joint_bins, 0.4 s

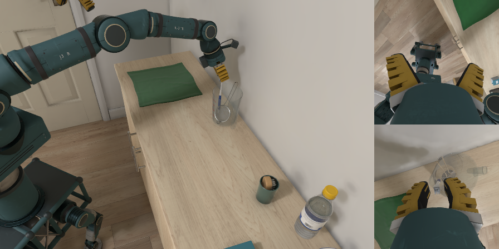R joints 21 67 -35 34 0 53 24, 678 -616 193, 15 -37 -91, -81 -58 10, 30. L joints -41 40 -8 78 -12 73 39, 529 -93 420, 0 0 -100, 0 -100 0, 87. Torso joints 116. Camera -207 -864 790, 66 30 -69, 42 -91 1

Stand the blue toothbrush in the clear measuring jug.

119 113 126 150 126 123 127 84 128 128 128 128 128 128 128 254 128
